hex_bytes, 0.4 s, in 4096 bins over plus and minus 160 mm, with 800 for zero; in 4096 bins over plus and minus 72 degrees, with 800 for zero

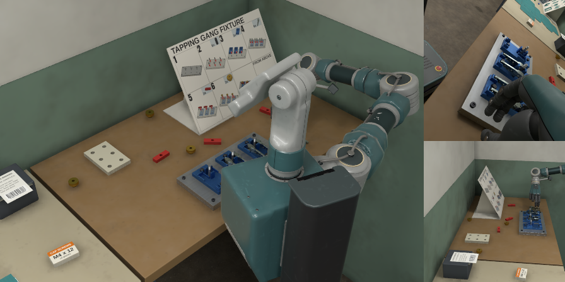R 228 1093 1405, -3 100 -6, -75 -6 -66, 17, tips 15 31 124, 24 63 125, 6 62 125, -10 40 66, -21 40 59. Base. Camera 1159, 0 62 78, 100 0 0

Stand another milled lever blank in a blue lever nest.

81F4D08CD8007BF827D35800800800800800800800800800800800800800800800800800800
